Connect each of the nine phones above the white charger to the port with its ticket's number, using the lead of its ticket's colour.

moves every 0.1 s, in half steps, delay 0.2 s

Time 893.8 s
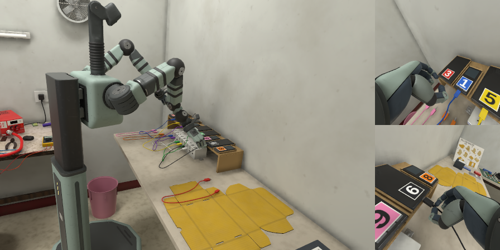C520 R534639547542588521545500411000t515530590i516547592m506537562r492534555e490537542 L481615649549587506511500401011t514477590i515444592m505464562r492466555e417522610

hold
R500498500
R502498501
R504500502
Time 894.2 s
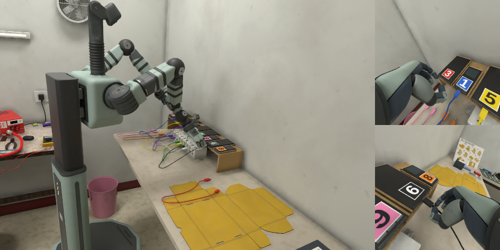C520 R534639548542588521545500411000t515531590i516547592m506537563r492534556e490537542 L481615649549587506511500401011t514477590i515444592m505464562r492466555e417522610

R504500502500502500500
R504496502500504500500
R504494502
R505494503501502498500
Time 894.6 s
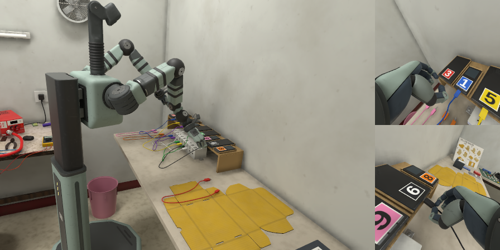C520 R535639548542588521545500411000t515531591i516547592m506537563r492534556e490538542 L481614648549587506511500401011t514477590i515444592m505464562r492466555e417522610

R505494503501504498500t500501500
Ri499500500
hold
hold
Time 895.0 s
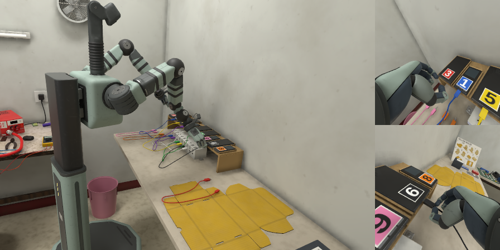C520 R535639547542589519542500409000t514532590i516548592m506537563r492534556e490538542 L481614648549587506511500401011t514477590i515444592m505464562r492466555e417523610

R505496503
Rt501500500i500499499
R507496504501504498500
R509496504501506498500
R510496507501506498500i500498500
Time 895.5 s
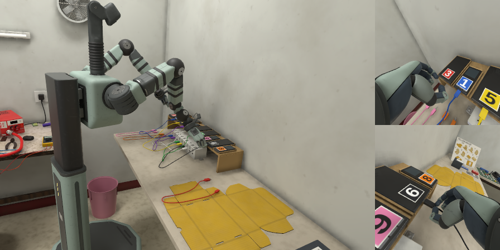C520 R535638548542589519542500409000t514532590i515548592m506537563r492534556e490538542 L481614648549587506511500401011t514477590i515444592m505464562r492466555e417523610

R512496508501506498500i500499499
Rt502503499i501496498m500500499r500500499
Rt502506498i501493497m500500497r500500497
Rt503508496i502490495
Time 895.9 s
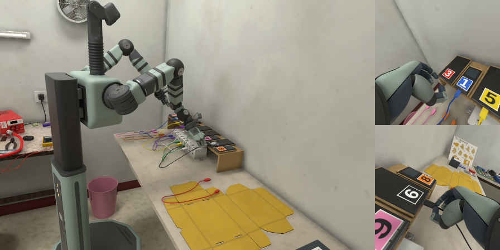C520 R535638547543588517537500407000t513532590i515549592m506537563r492534556e490538542 L481614648550587506511500401011t514477590i515444592m505464562r492466555e417523610

Rt503508496m500500497
Rt503507496m500500497r500500498
Rt502506497i501492497r500500498
R511500510500502500500m500500497r500500498
